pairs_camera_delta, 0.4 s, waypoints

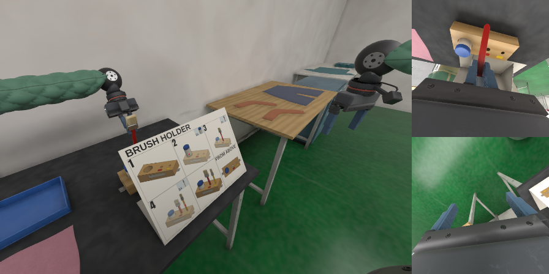R 453 -30 516, 0 84 54, -96 14 -22, 110. L -301 -27 625, 34 92 18, 72 -38 58, 14. Base. Camera 507, 0 -84 -55

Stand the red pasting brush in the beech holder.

R: position x=+0 y=+0 z=+0 rotation rx=+0.1 ry=+0.0 rz=+0.0 | L: position x=+64 y=+11 z=-13 rotation rx=-13.0 ry=+6.9 rz=-10.4 grip=-14 | base forward=+0 left=+0 turn_left=+0.0
